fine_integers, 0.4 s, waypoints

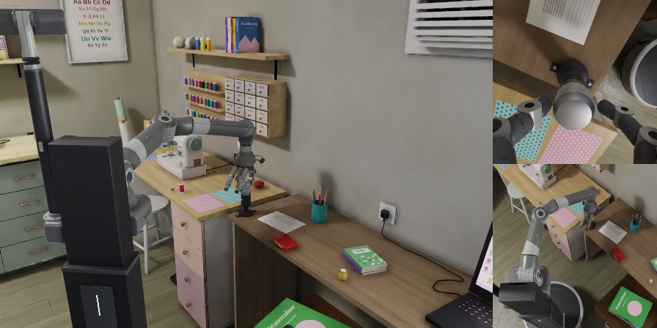R 625 -409 161, -2 1 -100, -90 43 3, 62, tips 0 -44 176, 30 124 157, 0 42 178, -30 124 157. Base. Camera -1233 -630 902, 94 11 -32, 11 -99 -1
62461,-40869,16150,16741,-26433,-381,6227,0,-4402,17573,3034,12405,15728,0,4156,17796,-3034,12407,15728,0,0,0

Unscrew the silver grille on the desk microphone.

62469,-40792,16131,6129,-30758,-426,6045,0,-4183,17572,3034,12384,15741,0,3973,17799,-3034,12387,15740,-7,0,0
